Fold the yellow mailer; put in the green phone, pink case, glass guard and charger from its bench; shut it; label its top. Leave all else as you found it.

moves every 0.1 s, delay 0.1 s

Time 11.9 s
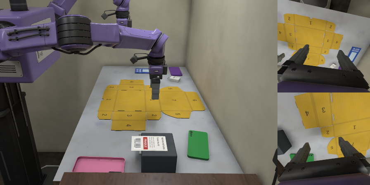C526 R516604471500600505501495600094e455531413 L479569543500600500502500600094e419496599

hold
hold
hold
hold
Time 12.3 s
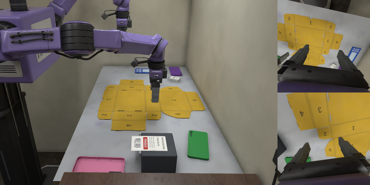C526 R516607473500600507501493600094e455533415 L479569543500600500502500600094e419496599

hold
L503501500
L509503500499501500500
L518506499499502499500e514510500
L528511499498503498500e521517500
L538517501498503498500e528524500
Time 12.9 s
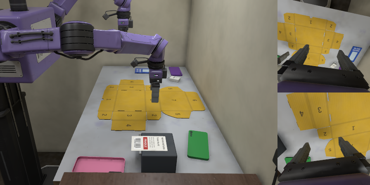C526 R516607473500600507501493600094e455533415 L481570543500600499502501600094e421497599

L545523503497503498500e532530499
L550530506497502498500e534537499
L551537510497501498500e534543499
L550543514497500499500e531548500
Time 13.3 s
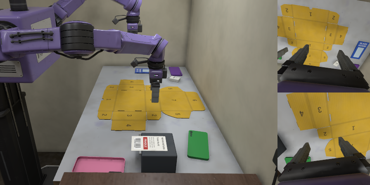C526 R516607473500600507501493600094e455533414 L494576543501600497506503600094e431506598

L546549519497499499500e527549500
L540552523497497500500e522551501
L532553526498497501500e517546500
L524549526499496501500e512543501
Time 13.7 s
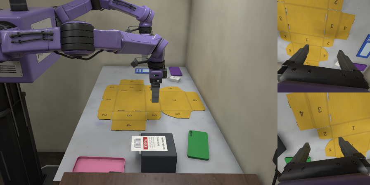C526 R516607473500600507501493600094e455533414 L511592548501600493505507600094e442524597

L517542523500497501500e508533500
L510531518500497501500e504525501
L505519511
hold
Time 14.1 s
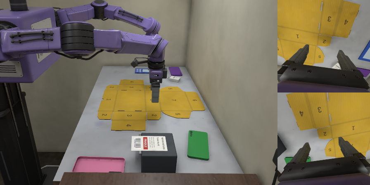C526 R516607473500600507501493600094e455533414 L517605555500600493501507600094e444534597

hold
hold
hold
R500519500500500500480 L500520500501500499480
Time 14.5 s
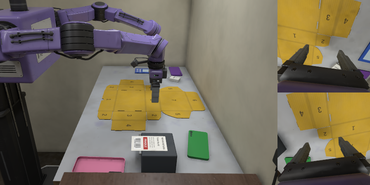C526 R516607473500600507501493600094e455533414 L517606556500600493501507600094e444534597

R499539500500499500467 L500540500501500499467
R499553499e503528505 L500554500e507522494
R500555500e502531506 L501556500500500500496e507525494
R500550500 L501550500e505524493
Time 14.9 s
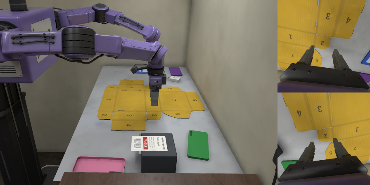C526 R516618473500600507500493600061e456540416 L517618556500600493501507600060e446540596

R499543500 L500543500e505522493
R499528500 L499528500
R499515500 L499515499
hold
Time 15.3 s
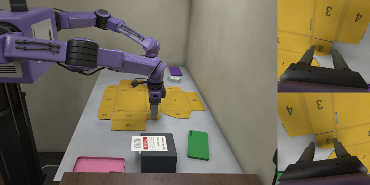C526 R516630473500600507500493600061e456546418 L517630556500600493501507600060e447545594

L500502500
hold
hold
R501505500 L499504500
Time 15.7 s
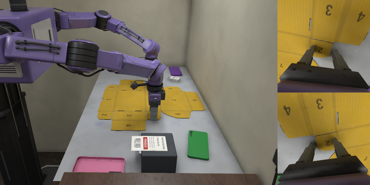C526 R516631473500600507500493600061e456547418 L517632556500600493501507600060e447545594

R501509501 L498508499
R501509503 L498508496
R501505505 L499505494
R500503506501500500500 L500503493
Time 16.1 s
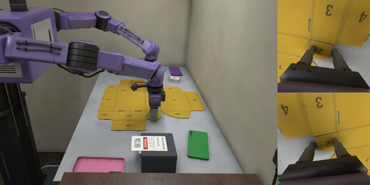C526 R516633473500600506500494600062e457548419 L517633556500600493501507600060e447546594

R500502507 L501502493
R500500507 L501500494
R500498506 L501497495
R500493505 L501492497
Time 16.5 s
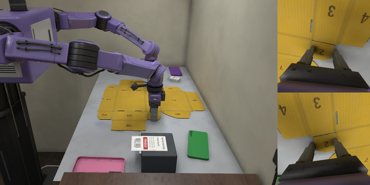C526 R516633474500600506500494600062e457548420 L516633554500600494501506600060e448546592

R500487504 L500486497
R500481506 L500481494
R499478508 L499478492
R499477511 L500477489
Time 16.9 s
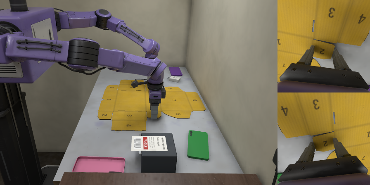C526 R517630475500600506500494600062e457546420 L517629554500600494501506600061e447544593

R499479512 L500480488
R499488505505500500497 L500489496495500500500
R500498495509500500497 L500500506491500500500
R500511488512500500500e495513471 L500512513488500500500e487516516
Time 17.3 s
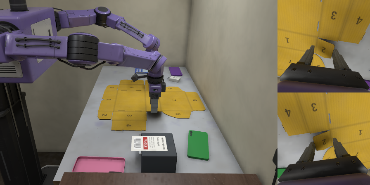C526 R516624477500600508500492600060e457543420 L516624552500600492501508600060e447541593

R500520486512500500500 L500519515488500500500
R500523490511500500500 L500522510489500499500
R500521496509500500500 L500521504491500499500
R500514501507500500500 L500514499493500499500
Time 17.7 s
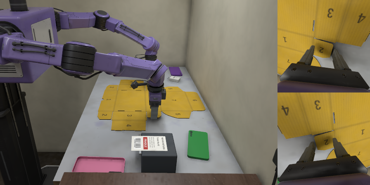C526 R516630473500598521500479598059e455547412 L517630555500598480501520598060e444546597

R500504504506500500500 L500505496494500500500
R499488508510500500500 L500488493490500500500
R499474513516500501500 L500474488485500500500
R500464519519500501500 L501464481481500499500
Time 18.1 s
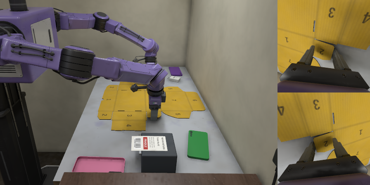C526 R516630475500596529500471596059e454550410 L516630554500596471501529596060e444548598

R499461528520500501500e496501488 L500462471481500499500
R498471539516500500500e500505502 L500472460484500500500e499502501
R499484544511500500500e504507515 L501485456489500500500
R500497547e506508526 L502498453
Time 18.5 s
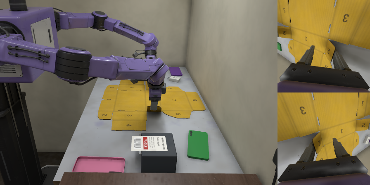C526 R516619483500588547500453588059e453549406 L516620545500589454501546589060e441547601

R500507547 L502507454
R499519542 L500518458
R499527534 L500527466499500500500
R499524522 L500523477
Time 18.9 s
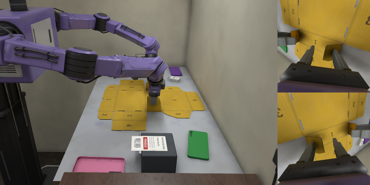C526 R517622498500587550500450587059e455552415 L517622531500587451501549587060e445549596

R499512510 L500511489
R498486497499500500500 L499486503502500500500
R496464484497500500500 L495464515504500500500e490481515
R491454472494500500500e499467470 L490454528506500500500
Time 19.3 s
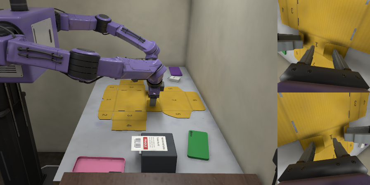C526 R516624501500587549500451587059e456554420 L516624528500587451500549587060e447550593

R485458462491500500500 L483458537509500500500
R477473453488500500500 L476473546511500500500
R471488445486500500500e488473457 L469488553514500501500
R467501440485500500500e484480455 L464502558515500501500
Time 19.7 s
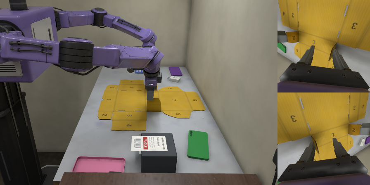C526 R510612487501592539500461592059e454541406 L510612542501592462501538592060e439541604

R465511438484500500500 L462511559516500501500
R465520439484500500500 L462520558516500501500
R466528441484500500500 L464528557516500501500e467504523
R468536444484500501500 L466535555516500501500
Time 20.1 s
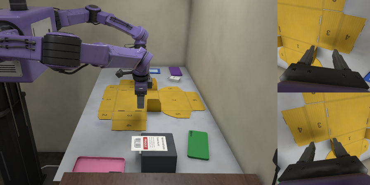C526 R500615470501597525501475597059e449537396 L500616559501597476500524597060e431539611

R470539447485500501500 L469539551515500501500
R477539459488500501500e492508486 L476538540512500501500
R484534472492500500500 L483534527508500501500
R491524485495499500500 L490524514
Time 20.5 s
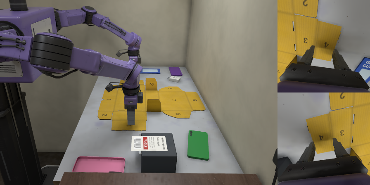C526 R491627455500599510501490599059e445537389 L491627574500600491500509600060e423542616

R496514493
hold
hold
hold
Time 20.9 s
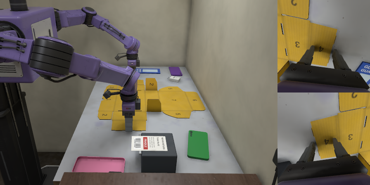C526 R490632453500600507500493600059e445539389 L490632576500600493500507600060e422543616

L500500500
L500501500
R500504500 L500504499
R501507501 L500507498
R500507503 L500507496
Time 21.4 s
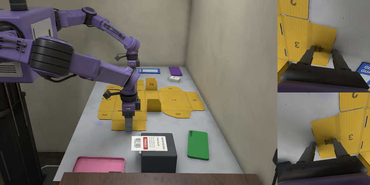C526 R490633453500600507500493600059e445539389 L490633576500600493500507600060e422543616

R500504506 L500504494
R500503507 L500503493
R500503508 L501503493
R500501507 L501501494
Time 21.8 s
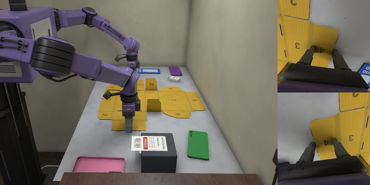C526 R490633453500600506500494600060e446539390 L490633575500600494500506600061e423543616

R500499505 L501499496
R500497503 L501496497
R500494502 L501494498
R500494499 L500494501499500499500
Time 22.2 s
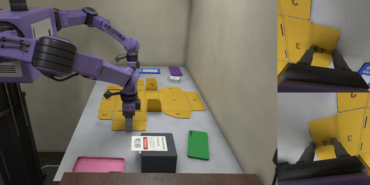C526 R490633454500600506500494600060e446539391 L490633575500600494500506600061e424543616

R500496496 L499497504
R500502495 L499502505
R500507496 L500507504
R500508500 L500507500
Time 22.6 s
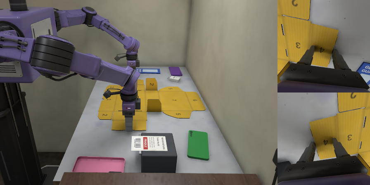C526 R490632453500600507500493600059e445538390 L490633576501600493500507600060e423543616

R500505504 L500505496
R500503506 L500503494
R500502507 L500502493
R500500507e501505501 L500500494
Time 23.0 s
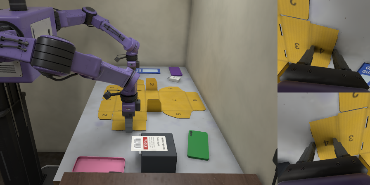C526 R490633453500600506500494600060e446539390 L490633575501600494500506600061e423543616

R500496506 L501496496e498501501
R500489504 L501489497e497500502
R500481505 L500481495e493498504
R499472507 L499471492
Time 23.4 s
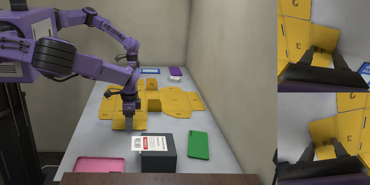C526 R490632454500600506500494600060e446539390 L490632575500600494500506600061e423543616

R499465511 L499465489
R499460516 L500460483
R500456521 L501457479
R499456526 L501456473
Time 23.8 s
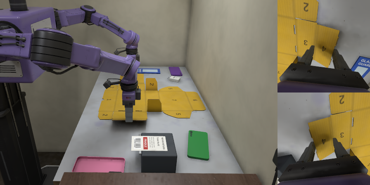C526 R490621457500600506500494600060e445534390 L490621572501600494500506600061e422540617

R499457531e505480516 L501457469
R499462535e507483520 L501462465
R499467538e509486524 L501468462
R499477540e511489528 L501478459e517491488
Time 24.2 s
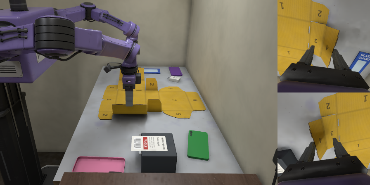C526 R490608466500600507500493600060e447527395 L490608562501600494500506600060e423536615

R499487541e511494529 L501487460
R499495530 L500495470
R499500515 L500500486
R500507487 L499507514
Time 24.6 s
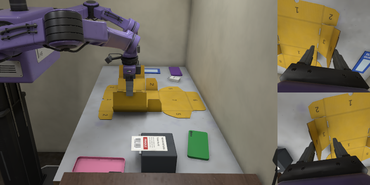C526 R490604478500600507500493600059e451525404 L490604551500600494500506600060e430533611

R500515462 L498515538
R499523444e483513457 L496523555
R494527440e480516455 L492527559
R481527451e479514459 L479526548
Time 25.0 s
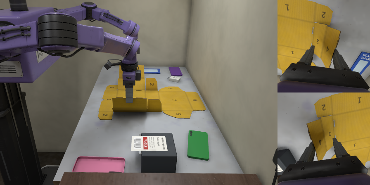C526 R489610464500600507500493600059e446528393 L489610565501600493500507600060e422536616

R466523465e479509465 L465523533
R450517483e481503473 L449517515
R440512497e486501482 L440512500
R441512511e495500494 L442513486
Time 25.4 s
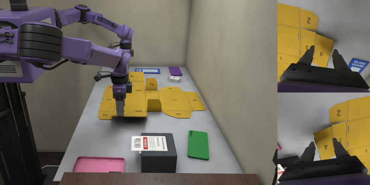C526 R476616456501600507500493600059e440530383 L476616573501600493500507600060e408541622

R450517523e507502508 L452517475
R467525536e521508527 L469526462
R482533544e529514539 L485533455
R492536539 L495536460
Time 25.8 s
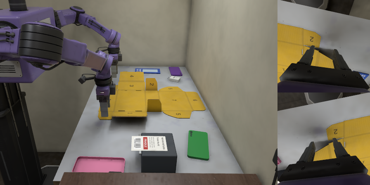C526 R464623466501600507500493600059e444531389 L464623563501600494500506600060e407542623

R497534529 L498534471
R499523516 L499524483
R499512508
hold
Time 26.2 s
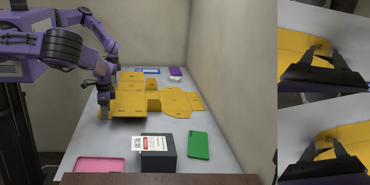C526 R463631473500600507500493600059e450536397 L463632556500600494500506600060e415543620

hold
R500501500
hold
hold
R501504499 L500503500
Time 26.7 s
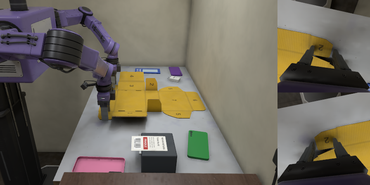C526 R463632473500600507500493600059e450536397 L463632556501600493500507600060e416543620

R502507499 L500506500
R502508502 L501507497
R501505505 L501504495
R501504506 L501503493
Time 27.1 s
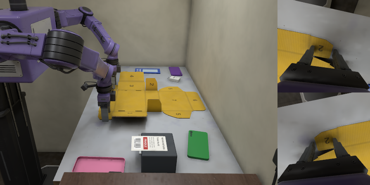C526 R463633473500600506500494600060e450536398 L463633555501600494500506600061e417543619

R501503507 L501502493
R501501507 L501500494
R501498507502500500500 L501497496498499500500
R501493505e498501495 L501492497
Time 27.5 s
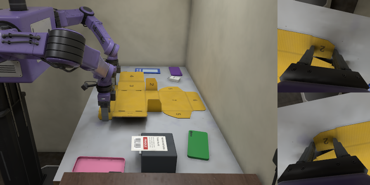C526 R463633474500600505500495600060e451536400 L463633554500600495500505600060e418543618

R501487505 L501487497
R500481506 L500482494
R499478508 L500478491
R499477512 L500477488
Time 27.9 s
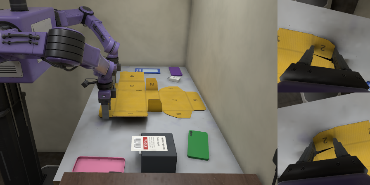C526 R464629475500600506500494600060e450534399 L463629553500600494499506600061e417542619

R499479512502500500500 L500479488498500500500
R500488505505500500500 L500489496495500500500
R500500495509500500500 L500500506491500500500
R500512488512500501500e485520465 L500512513488500500500
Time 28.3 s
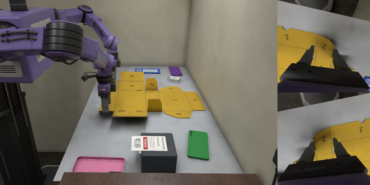C526 R464624477500600508500492600060e450531400 L463624552500600492499508600060e417541619

R500520485513500501500 L500519514487500499500
R500522490512500500500 L499522509489500499500
R500521496509500500500 L499522504491500499500e490508502
R500514501507500500500 L500515499493500500500e496506501
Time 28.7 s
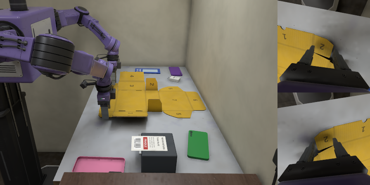C526 R464630473500598521500479598059e445538390 L463630555500598480500520598060e410543622

R500505504506500500500 L501505496494500500500e496505501
R500488507510500500500 L500488493490500500500
R500475512516500501500 L501474488484500499500
R501464520519500501500 L501464481481500499500
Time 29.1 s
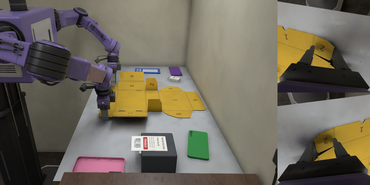C526 R463630475500596529500471596059e443541387 L463630554500596471499529596060e408545622

R499462528520500500500e489502486 L500462471480500499500
R498472539516500500500e502504502 L500472461484500500500
R499484545511500500500e513506516 L502484455489500500500
R500497548e522506529 L503497453
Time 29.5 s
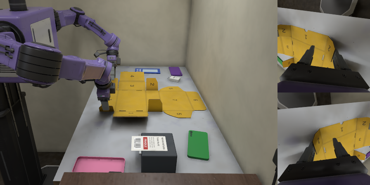C526 R463619485500588548500452588059e441541384 L463619543500588453500547588060e405544623

R499507547 L502507453497500500500
R498518541502500500500 L501519459
R498526534 L500526466
R499523522 L500523477
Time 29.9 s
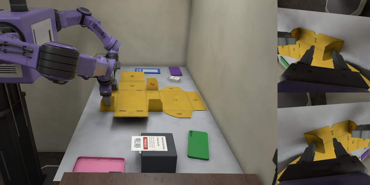C526 R464622497500587549500451587059e447543392 L463622531500587451499549587060e414544620

R499511511 L500511489
R500485498498500500500e499493497 L499485501502500500500
R500463489496500500500 L499462510504501500500
R500452483493501498500 L499452512505503499500
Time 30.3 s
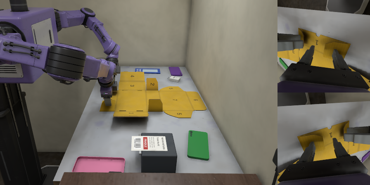C526 R464622500500588548500452588059e450543397 L463622528500588452499548588060e418543619

R499454481490501496495 L499456510506507497504
R499467481487501493500 L499471502505512496500e498494501
R499482481484502490496 L499486494504517494503
R499493482483503488500 L499497488503521493500
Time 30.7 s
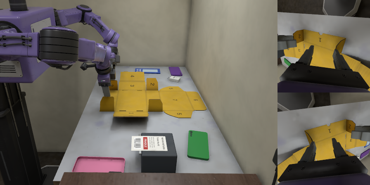C526 R463611495504592539499461592050e448534395 L463611530500590457508543590067e415540620

R500499482482503486495e504473522 L499503485503523492503
R500502482481503485500e505474525 L500506483503524492500
R499505481481503485495 L499507483502524492503
R499507482481504484500 L500507483502524492500
